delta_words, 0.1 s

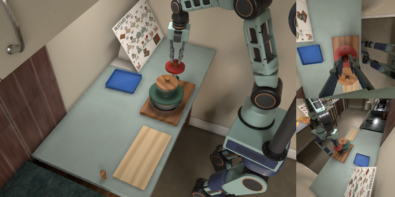R 139 835 1090, -1 100 1, 98 1 -21, 23. Base. Camera 1070, 0 72 70, 100 0 0

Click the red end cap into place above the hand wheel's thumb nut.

R down 1 tipaway 0 open 5 B500500500
